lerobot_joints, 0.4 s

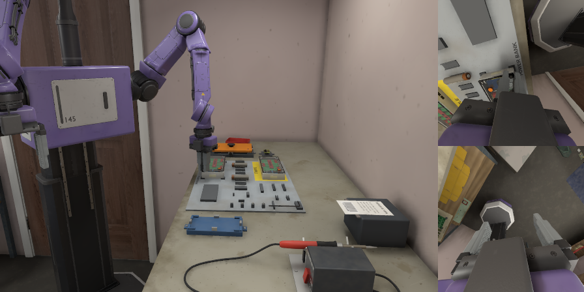R joints 169 -16 -13 121 40 -63 -8, 415 -280 229, 0 0 -100, 0 -100 0, 94. L joints 156 29 -13 138 -59 -26 -29, 324 328 49, 0 0 -100, -96 -27 0, 12. Torso joints 749. Base. Camera 1125 -410 439, -67 69 -27, 72 70 -1
{"right_j1.pos": 169.2, "right_j2.pos": -16.4, "right_j3.pos": -13.3, "right_j4.pos": 121.5, "right_j5.pos": 39.8, "right_j6.pos": -62.7, "right_j7.pos": -7.7, "right_grip.pos": 100, "left_j1.pos": 156.5, "left_j2.pos": 29.5, "left_j3.pos": -12.8, "left_j4.pos": 138.5, "left_j5.pos": -59.0, "left_j6.pos": -26.3, "left_j7.pos": -28.7, "left_grip.pos": 13, "t1.pos": 749.3, "forward.pos": 0.0, "left.pos": 0.0, "turn_left.pos": 0.0}

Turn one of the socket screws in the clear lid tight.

{"right_j1.pos": 169.2, "right_j2.pos": -16.4, "right_j3.pos": -13.3, "right_j4.pos": 121.5, "right_j5.pos": 39.8, "right_j6.pos": -62.7, "right_j7.pos": -7.7, "right_grip.pos": 100, "left_j1.pos": 153.2, "left_j2.pos": 17.6, "left_j3.pos": -14.1, "left_j4.pos": 138.4, "left_j5.pos": -35.2, "left_j6.pos": -16.3, "left_j7.pos": 5.0, "left_grip.pos": 13, "t1.pos": 749.3, "forward.pos": 0.0, "left.pos": 0.0, "turn_left.pos": 0.0}
